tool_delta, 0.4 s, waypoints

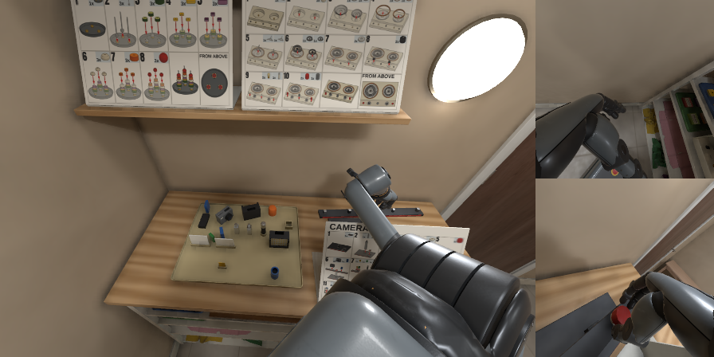R 400 593 498, -1 100 0, 91 1 41, 38, tips 17 20 124, 26 74 124, 6 74 125, -13 40 65. L -358 929 -129, 41 60 69, 81 -59 3, 96, tips 17 13 122, 29 -106 123, 6 -107 125, -18 -107 121. Base. Head -40 42. Camera 1655, 0 67 74, 100 0 0

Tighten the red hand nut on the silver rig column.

R500501499499500417501t500499500i500500500m500501500r500500501 L500500500 B500500500
